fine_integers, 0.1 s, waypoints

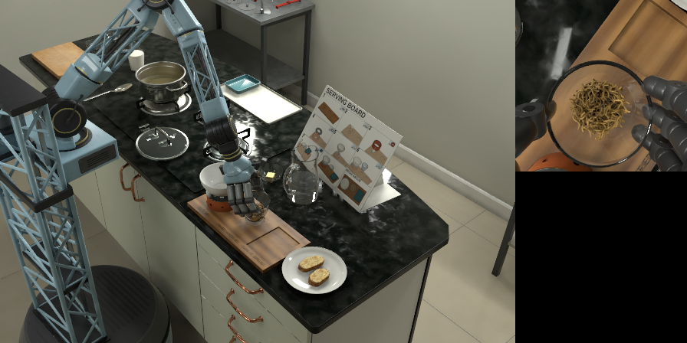R 401 -544 88, 17 -34 -92, -89 -46 1, 95, tips 0 -62 176, 30 51 178, 0 56 178, -30 49 178. Base. Camera -680 -1660 1367, 56 57 -60, 71 -70 0
40059,-54439,8760,24720,-15006,4852,9493,0,-6187,17574,3034,5063,17790,0,5637,17784,-3034,4880,17771,0,0,0

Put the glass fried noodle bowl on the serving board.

40121,-54449,7373,24797,-14942,4842,8012,0,-4685,17548,3034,4166,17718,0,4127,17709,-3034,4229,17710,19,0,-10
